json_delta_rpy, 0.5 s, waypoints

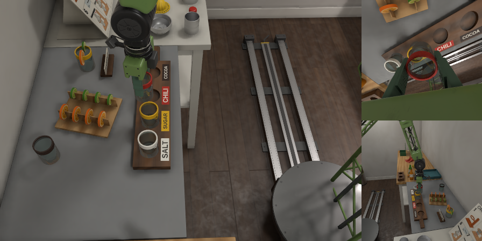R 773 -32 153, 0 0 -100, -12 -99 0, 53. Base. Camera 618 567 881, 4 -56 -83, -100 -9 1

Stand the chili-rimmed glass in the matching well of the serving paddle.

{"arm": {"position": {"x": -6.1, "y": -70.3, "z": -70.3}, "rotation": {"roll": -0.2, "pitch": -0.1, "yaw": 0.0}, "grip": 0.44}, "base": {"forward": 0.0, "left": 0.1, "turn_left": 0.0}}
